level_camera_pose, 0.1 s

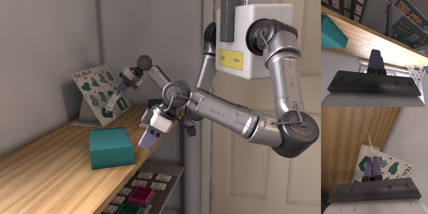R -198 289 1413, -70 71 -10, -65 -68 -35, 0. L -49 327 821, -52 85 2, 0 2 -100, 0. Base. Camera 483, -1 26 97, 100 2 0
R451572603430571490435432465000 L488582455448585502500502400000 B500500500

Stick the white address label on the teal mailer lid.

R450572589430571493434432468000 L479582464449584519471504404000
